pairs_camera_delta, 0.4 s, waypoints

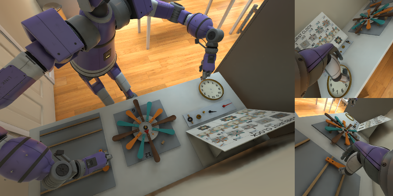R -219 299 670, -3 47 88, 90 -37 23, 29, tips 15 25 124, 24 69 126, 6 69 125, -10 40 66. L 321 -138 843, -3 47 88, 6 -88 48, 21, tips 17 -21 107, 17 -72 108, 6 -43 74, -10 -40 66. Base. Camera 785, 3 -48 -88

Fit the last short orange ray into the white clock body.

R: position x=-1 y=+12 z=+28 rotation rx=-0.1 ry=+0.0 rz=+0.1 grip=+1 thumb thumb_x=+0 thumb_y=+0 thumb_z=+0 index index_x=+0 index_y=+0 index_z=+0 ring ring_x=+0 ring_y=+0 ring_z=+0 | L: grip=+1 thumb thumb_x=+0 thumb_y=+1 thumb_z=+0 index index_x=+0 index_y=+0 index_z=+0 middle middle_x=+0 middle_y=+0 middle_z=+0 ring ring_x=+0 ring_y=+0 ring_z=+0 | base forward=+0 left=+0 turn_left=+0.0
